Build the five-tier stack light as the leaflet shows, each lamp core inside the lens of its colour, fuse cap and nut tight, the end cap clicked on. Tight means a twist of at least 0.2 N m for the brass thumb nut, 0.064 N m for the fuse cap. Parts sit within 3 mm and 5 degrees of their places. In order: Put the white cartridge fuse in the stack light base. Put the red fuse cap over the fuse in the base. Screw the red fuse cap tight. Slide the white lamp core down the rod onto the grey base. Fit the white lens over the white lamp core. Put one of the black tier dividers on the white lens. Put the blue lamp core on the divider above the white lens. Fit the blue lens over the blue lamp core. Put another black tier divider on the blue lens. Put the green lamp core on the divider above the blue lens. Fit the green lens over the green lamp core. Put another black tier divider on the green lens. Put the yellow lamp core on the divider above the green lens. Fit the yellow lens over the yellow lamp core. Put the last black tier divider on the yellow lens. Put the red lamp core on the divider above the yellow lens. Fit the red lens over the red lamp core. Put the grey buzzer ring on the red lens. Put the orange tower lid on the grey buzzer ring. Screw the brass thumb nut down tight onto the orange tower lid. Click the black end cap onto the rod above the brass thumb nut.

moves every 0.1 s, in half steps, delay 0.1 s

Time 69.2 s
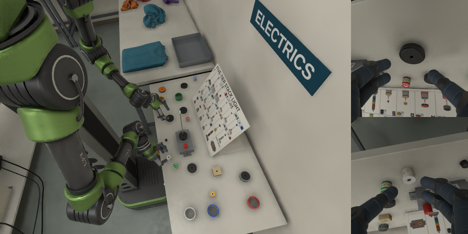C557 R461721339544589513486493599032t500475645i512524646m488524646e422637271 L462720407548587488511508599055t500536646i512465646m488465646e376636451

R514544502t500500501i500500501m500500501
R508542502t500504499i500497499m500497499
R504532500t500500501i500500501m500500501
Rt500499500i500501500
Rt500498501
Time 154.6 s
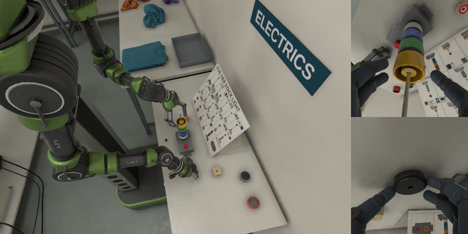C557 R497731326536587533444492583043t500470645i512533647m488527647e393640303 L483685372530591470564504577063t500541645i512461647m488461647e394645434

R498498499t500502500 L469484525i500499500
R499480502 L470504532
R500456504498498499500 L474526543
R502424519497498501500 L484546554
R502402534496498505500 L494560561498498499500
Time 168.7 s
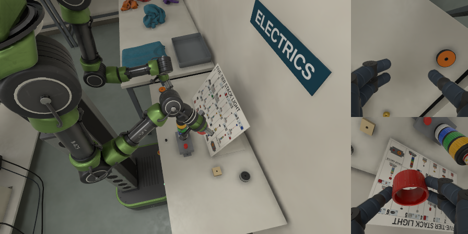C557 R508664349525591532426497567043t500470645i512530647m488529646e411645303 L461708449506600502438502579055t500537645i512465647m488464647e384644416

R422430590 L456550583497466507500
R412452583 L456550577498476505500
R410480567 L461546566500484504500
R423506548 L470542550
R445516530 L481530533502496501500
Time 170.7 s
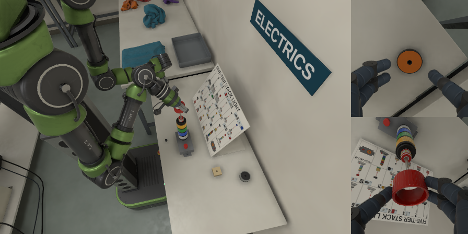C557 R485658369525591532427496568043t500470645i512530647m488529646e419645297 L450722468500600500422500563055t500537645i512465647m488464647e393645411

R498590499501500498500
R498590499
R496578498
R496558498
R498542499
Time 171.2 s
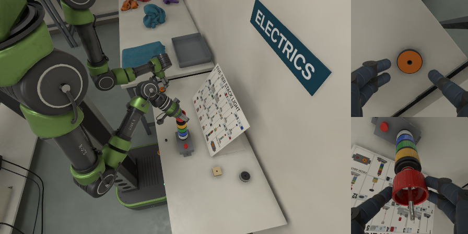C557 R485675369525591532427496568043t500470645i512530647m488529646e416644291 L450722468500600500422500563055t500537645i512465647m488464647e393645411

R498526499
R499516497
R499508497
hold
hold
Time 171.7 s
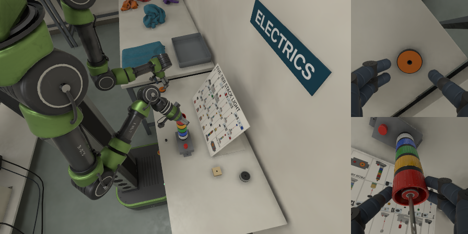C557 R485679369525591533427496568043t500470645i512530647m488529646e415643290 L450722468500600500422500563055t500537645i512465647m488464647e393645411

hold
Rt500505499i500496499m500496499
Rt500501500i500499500m500499500
Rt500498500i500502500m500502500
Rt500497500i500503500m500503500
R498492499t500496500i500504500m500504500
R496482498t500492500i500508500m500508500
R486470487t500492500i500508500m500508500
R476462476
R468458464
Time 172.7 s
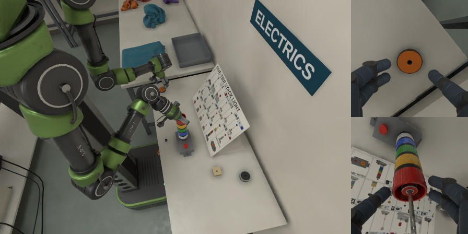C557 R485677369525591533427496568058t500462645i512537647m488537647e415643289 L450722468500600500422500563055t500537645i512465647m488464647e393645411

R468460455 L498498499
R484478433
R506498415500498500500
R539522406500496500500
R563538406500496500500
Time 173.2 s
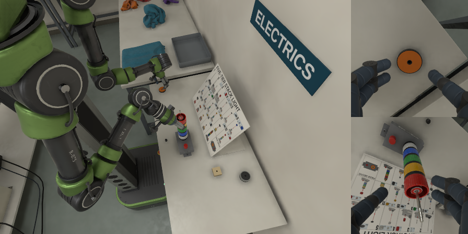C557 R482671355525591533426496567064t500459645i512540647m488540646e403638280 L450722468500600500422500563055t500537645i512465647m488464647e393645411

R582550412497494501500
R595554418498494499500
R604556427498494499500
R609556429498494499500
R614558433498494499500
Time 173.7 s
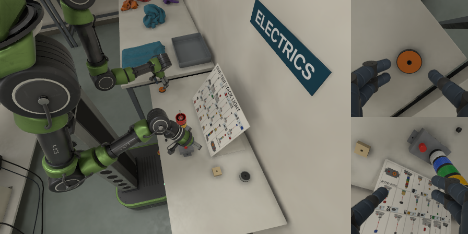C557 R500682337522592533423495564064t500459645i512540647m488540646e395640301 L450722468500600500422500563055t500537645i512465647m488464647e393645411

R615558436496494498500
R615560440496494498500
R613560444496492498500
R614562449498492499500
R615562451498494499500
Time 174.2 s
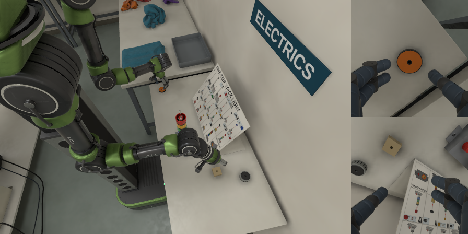C557 R525695324520592533419496559064t500459645i512540647m488540646e416646312 L450722468500600500422500563055t500537645i512465647m488464647e393645411

R614566453498494499500
R611568454498494499500
R606570456498494499500
R598570459
R579566468498498499500
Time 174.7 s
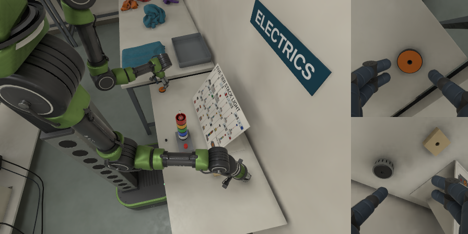C557 R549710314518592534417496555064t500459645i512540647m488540646e441646311 L450722468500600500422500563055t500537645i512465647m488464647e393645411

R555554475
R531534485
hold
hold
hold
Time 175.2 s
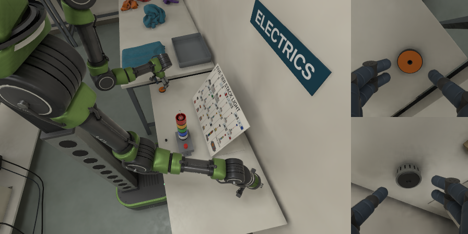C557 R558719309518593533416496555064t500459645i512540647m488540646e451644310 L450722468500600500422500563055t500537645i512465647m488464647e393645411

hold
hold
R505512509t500501500i500499500m500499500
R510524516t500505500i500496500m500496500
R510536518t500501500i500499500m500499500
